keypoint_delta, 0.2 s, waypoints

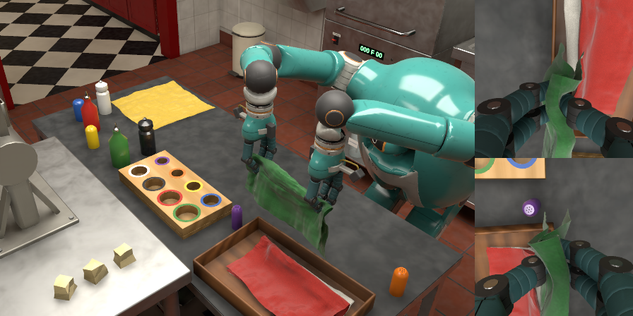R 52 709 979, 0 100 0, 73 0 68, 0, tips 0 -5 147, 12 5 147, -12 6 148. L 183 706 835, -1 100 0, -73 0 -68, 0, tips 0 9 146, 12 -3 147, -12 -2 147. Base. Camera 902, 0 57 82, 100 0 0

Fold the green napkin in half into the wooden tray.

R499501501499499500499500500t500520490i500485493m500483492 L500501500500499499500499499t500481490i500515493m500515492 B508525502
